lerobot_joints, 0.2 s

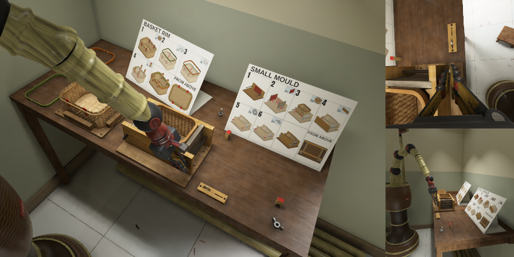R joints 6 28 37 81 -21 13 -108, 722 -92 78, 36 -11 -93, -81 -54 -25, 2. Torso joints 288. Base. Camera 474 -556 869, 34 57 -75, 89 -45 6
{"j1.pos": 5.9, "j2.pos": 28.1, "j3.pos": 36.7, "j4.pos": 81.4, "j5.pos": -20.5, "j6.pos": 12.5, "j7.pos": -108.1, "grip.pos": 1, "t1.pos": 287.8, "forward.pos": 0.0, "left.pos": 0.0, "turn_left.pos": 0.0}

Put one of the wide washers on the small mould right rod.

{"j1.pos": 6.0, "j2.pos": 27.8, "j3.pos": 37.0, "j4.pos": 81.7, "j5.pos": -20.4, "j6.pos": 11.4, "j7.pos": -108.1, "grip.pos": 13, "t1.pos": 287.9, "forward.pos": 0.0, "left.pos": 0.0, "turn_left.pos": 0.0}
